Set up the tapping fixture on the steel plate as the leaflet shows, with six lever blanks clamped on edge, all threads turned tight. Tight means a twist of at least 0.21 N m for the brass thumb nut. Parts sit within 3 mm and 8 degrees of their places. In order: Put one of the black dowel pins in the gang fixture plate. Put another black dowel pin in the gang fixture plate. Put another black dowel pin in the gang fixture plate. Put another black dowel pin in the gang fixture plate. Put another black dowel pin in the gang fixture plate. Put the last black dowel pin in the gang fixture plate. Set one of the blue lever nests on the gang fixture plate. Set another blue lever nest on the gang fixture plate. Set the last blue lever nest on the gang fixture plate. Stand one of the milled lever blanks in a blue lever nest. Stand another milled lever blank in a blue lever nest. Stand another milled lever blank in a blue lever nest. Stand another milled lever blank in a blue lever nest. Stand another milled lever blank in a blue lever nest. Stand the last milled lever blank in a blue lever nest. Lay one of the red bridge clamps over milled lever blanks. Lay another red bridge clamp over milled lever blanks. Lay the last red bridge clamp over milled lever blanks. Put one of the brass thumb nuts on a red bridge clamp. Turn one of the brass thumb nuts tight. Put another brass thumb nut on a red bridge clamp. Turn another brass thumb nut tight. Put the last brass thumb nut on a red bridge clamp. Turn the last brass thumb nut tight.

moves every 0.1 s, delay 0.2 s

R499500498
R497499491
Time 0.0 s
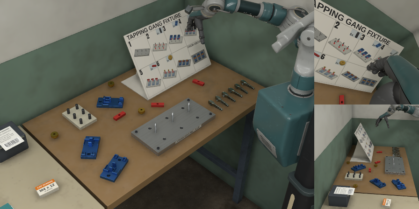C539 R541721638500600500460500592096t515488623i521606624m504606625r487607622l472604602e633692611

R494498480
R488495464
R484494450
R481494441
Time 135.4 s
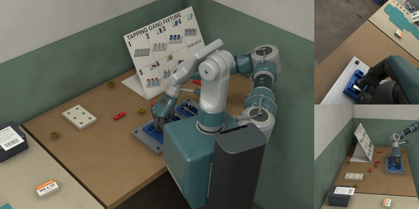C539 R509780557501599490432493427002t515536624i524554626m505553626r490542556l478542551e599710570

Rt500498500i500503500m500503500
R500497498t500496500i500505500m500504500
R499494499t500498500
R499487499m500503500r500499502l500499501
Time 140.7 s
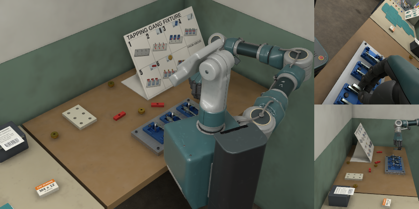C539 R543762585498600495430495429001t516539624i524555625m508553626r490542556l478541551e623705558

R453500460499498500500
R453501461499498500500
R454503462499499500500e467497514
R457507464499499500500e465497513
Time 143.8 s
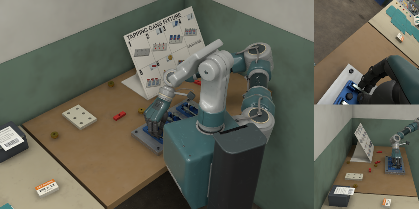C539 R502780552500600493435495424004t516536625i524557625m508555626r490543556l478542551e593708572

R500495499t500497500i500503500m499505500r500499503l500499503
R499492498r500498507l501498505
R499489498t499500500r500500504l500499503
R500487498m499500500r500500504
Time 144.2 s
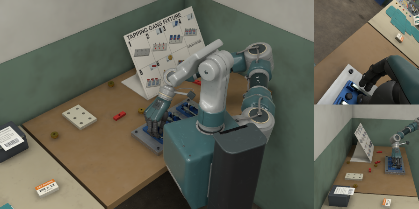C539 R503779552500600493435495424013t516533624i524561625m508560626r490542558l478541553e593708571

R500487499r500500502l500500502
R500492499r500500502
Rr500500502
Rl501500502
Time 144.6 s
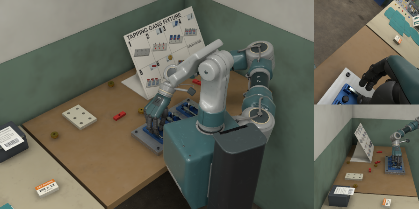C539 R503775552500600493435495424014t515533625i524561625m506561625r490541563l478540556e594706571

Rr500499501
hold
Rr500499501l500499501
Rt500498500i500503501
Rt500489502i499513503m499493494
Rt500474502i499529502m499482476
Rt500464500i495536499m500482460
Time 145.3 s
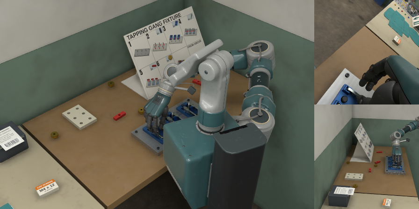C539 R503774552500600493435495424015t515532625i524563626m506561625r490540566l478539560e594706571

Rt501466497i493531496m501490462
Rm501500475
Rt500490497i496507497m500502488
Ri498502499m500501495
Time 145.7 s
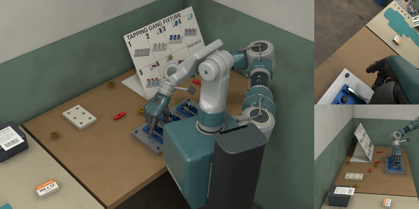C539 R503774552500600493435495424063t515494625i518602625m506542582r490540566l478539560e594706571

hold
hold
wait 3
R499489503500502500500
R499479510500505500500t500509502i500491502e506488497
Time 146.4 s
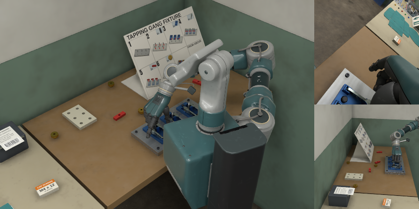C539 R503774552500600493435495424072t515487623i515606623m506543575r490540566l478539560e594706571

R500477526501512500500t500514502i500488502e509488496
R500483541501519500500t500515501e513490495
R500489553502524500500t500505500i500494500e512496496
R500494557502526500500t500504500i500495500e508496497
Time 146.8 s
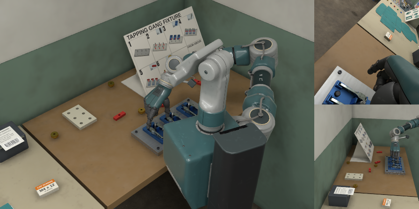C539 R502767559499600493427495432057t515498625i515596625m506543575r490540566l478539560e596702570

R499498558502526500500t500504500i500495500m500500499r500500499l501500499e504496498
R499500558502526499500t500511501i500490501m500500497r500501498l501501498e500496499
R499502557503526499500t500502500i500497500m500500499r500501500l501500500e495498501
R499506555503525499500t500498500i500502500m500500501r500500501l500500501e492499502
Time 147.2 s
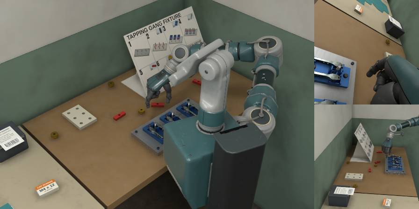C539 R502765583498600496407496462047t515505625i515589625m506543574r490540566l479539559e600700569

R499512547502522499500l500500501e490502503
R499519537502517499500e489506504
R499528523502511500500e490512505
R499533512501506500500
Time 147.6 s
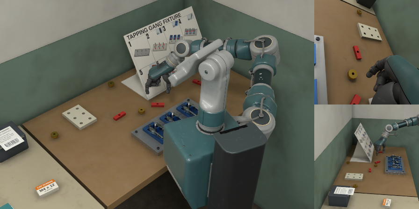C539 R502769605499600499400499495046t515505625i515589626m506543574r490540566l479539560e597700569

R500531503
R500523500
R500512498501500500500
R499504498
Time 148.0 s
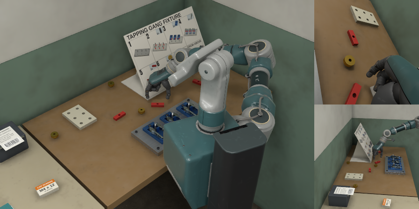C539 R502781610499600500400499503047t515505625i515589626m506543574r490540566l479539560e594705571

hold
hold
hold
R500506499
R500513499t500501500i500498500
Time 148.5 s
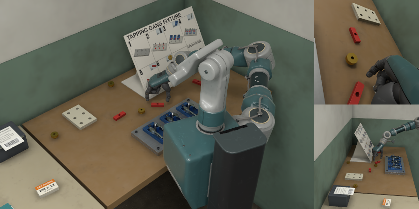C539 R502783610499600500400499503047t515504625i515589626m506543574r490540566l479539560e593707571

R500516498t500507500i500493500
R500513498t500510500i500489500
R500508498t500510500i500489500
Rt500508500i500496500e497501501
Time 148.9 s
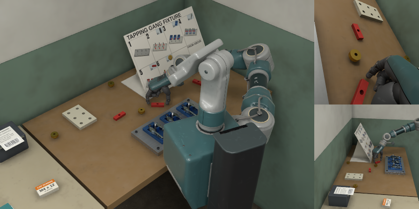C539 R502788609499600500400499503041t515508625i515585626m506543574r490540566l479539560e593710572

R499500499t500501500i500497500r500500499
Rt501508499i501491499m500500497r500500497l500500498
Rt501514498i502484498l501500497
Rt500516498m500500497r500500497
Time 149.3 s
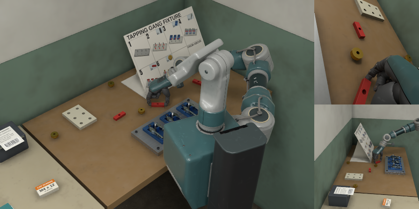C539 R502789609499600500400499503035t515512625i515580626m506543574r490540566l479539560e592710572

Rt500519497i501482497m500500497r500500497l501501497
Rm500500497r500500497
R500497499t501519497m500500497r500500497l500500498
R502488498500498500500m500500497r500500497l500500498
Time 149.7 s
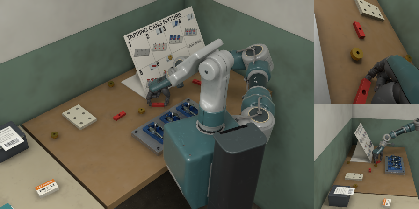C539 R502789609499600500400499503033t515513624i515579626m506544570r490540562l479540556e592710572

R506476495500495500500
R520469488500486500500m500500497r500501497l500501498
R535468480500476500500e530495491
R546471476501469500500t501518498i502481497m500500497l500501498
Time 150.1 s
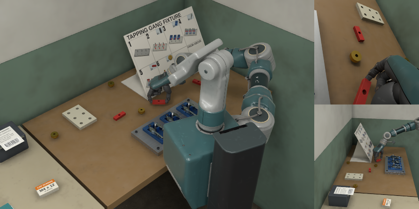C539 R504784608499600500400499498033t515513624i515579625m506544567r490540559l479540553e594709571

R549474474501466500500
R548478474500466499500m500501498r500501499l500501499
R543482476499469499500e520500491
R531491482499477499500e512499494
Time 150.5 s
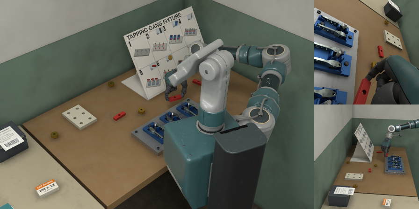C539 R523772599498600501410499456033t515513625i515578625m506544563r490541557l478541551e607707567

R520500488500485499500t501519497i502482497r499502499e506500497
R509503494500492499500
hold
hold
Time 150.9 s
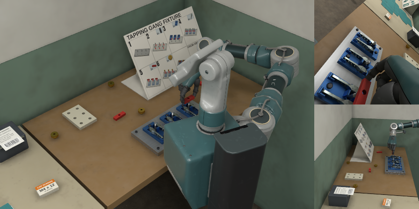C539 R534770593499600500426499432033t515513625i515579625m506545563r490543556l478542551e614707564

hold
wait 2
R500501498500501502500
R501502498500501504500
R501505499
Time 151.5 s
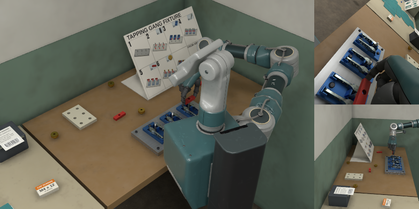C539 R535770593499600500427499432033t515513625i515579626m506545563r490543556l478542551e614707564

R500508499
R499510499
R500510499
R500510499
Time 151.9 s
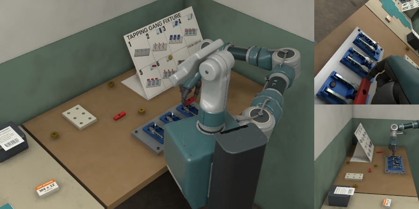C539 R535772593495600499427496432033t515513625i515579626m506545563r490543556l478542551e615709563

R500509499
hold
R499501499
hold
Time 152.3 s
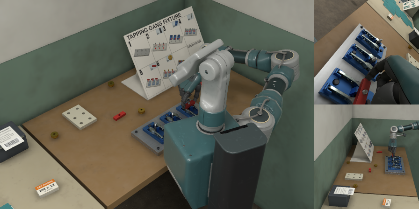C539 R535776593495600499427496432033t515513625i515579626m506545563r490543556l478542551e615711564

hold
Rt501514498i501486498
Rt500505500i500495500
Rt500499500i500501500
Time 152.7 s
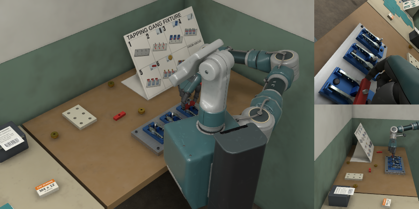C539 R535777593496600500427496432033t515513624i515579626m506545563r490543556l478542551e615711564

Rt500499500i500501500
R500499498t500498500i500502500
R500496498t500498500i500502500
R500487499t500495500i500506500m500500502r500499501l500499501
R500479503500503500500t500497500i500503500m500499505r500499502l500500503e501492499
